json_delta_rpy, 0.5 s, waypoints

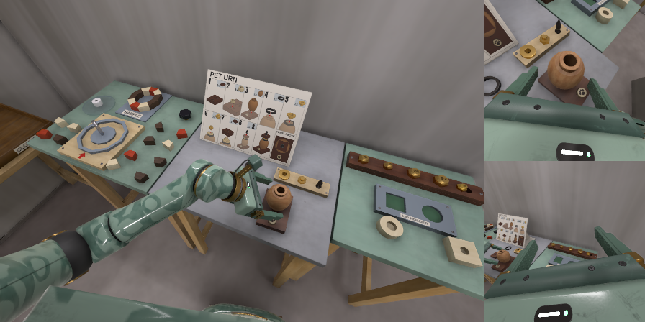R 232 -465 348, 99 14 -7, 15 -96 23, 110. L 417 -32 62, 24 -73 -64, -95 -31 -1, 97. Base. Head 8 52. Camera 141 10 571, 60 9 -79, 14 -99 0

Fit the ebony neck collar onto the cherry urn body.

{"right": {"position": {"x": -0.1, "y": 0.7, "z": 0.2}, "rotation": {"roll": -0.1, "pitch": 0.0, "yaw": 0.0}}, "left": {"position": {"x": 52.7, "y": 55.4, "z": 35.7}, "rotation": {"roll": -0.2, "pitch": 0.2, "yaw": 0.0}, "grip": 0.55}, "base": {"forward": 0.0, "left": -0.2, "turn_left": 0.0}, "head": {"pan": -0.4, "tilt": 0.0}}
